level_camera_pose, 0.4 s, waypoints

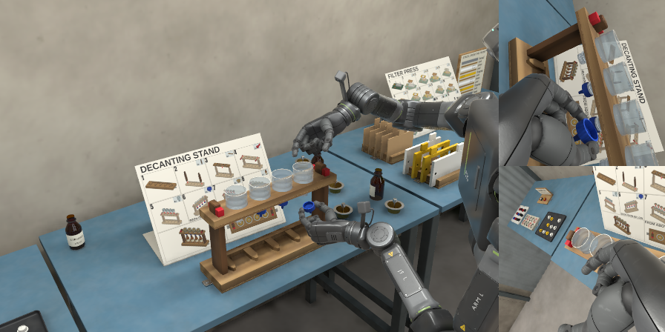R 131 553 1164, -30 33 -90, -85 33 41, 47, tips 15 4 124, 15 89 126, 6 44 74, -10 40 66, -21 40 60. L 128 714 1141, -31 -8 95, 92 -29 28, 15, tips 15 -25 124, 15 -64 126, 7 -45 63, -11 -43 56, -22 -42 51. Base. Camera 910, -2 45 89, 100 4 0
R533638541470533410415533541047t500500500i500500500m500500500r500500500l500500500 L532679535469492595592471528015t500500500i500500500m500500500r500500500l500500500 B500500500

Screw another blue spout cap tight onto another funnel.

R532641548476560424416526547047t499499500l501500499 L534691554463500593590474536000t502478494i503521493l501500501
